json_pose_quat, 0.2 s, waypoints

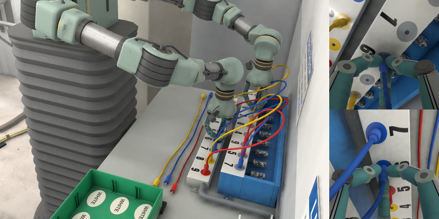R 552 -29 59, -1 0 -100, -77 64 0, 11, tips 0 -14 146, 11 6 144, -13 7 145. L 647 146 106, 0 0 -100, 42 91 0, 7, tips 0 11 145, 10 -5 145, -12 -4 145. Base. Camera 675 -996 730, -27 81 -52, 94 33 4
{"right": {"position": [0.552, -0.029, 0.059], "rotation": [0.003, 0.425, -0.905, -0.001], "gripper": 0.011, "thumb": [0.000, -0.014, 0.146], "index": [0.011, 0.006, 0.144], "middle": [-0.013, 0.007, 0.145]}, "left": {"position": [0.647, 0.146, 0.106], "rotation": [0.001, -0.215, -0.977, -0.002], "gripper": 0.007, "thumb": [0.000, 0.011, 0.145], "index": [0.010, -0.005, 0.145], "middle": [-0.012, -0.004, 0.145]}, "base": [0.000, 0.000, 0.000]}

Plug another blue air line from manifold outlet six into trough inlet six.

{"right": {"position": [0.551, -0.029, 0.074], "gripper": 0.006, "thumb": [0.000, -0.010, 0.145], "index": [0.010, 0.006, 0.143], "middle": [-0.010, 0.006, 0.144]}, "left": {"position": [0.645, 0.147, 0.106], "rotation": [0.003, -0.214, -0.977, -0.002], "gripper": 0.013, "thumb": [0.000, -0.008, 0.133], "index": [-0.014, 0.009, 0.126], "middle": [0.016, 0.009, 0.125]}}
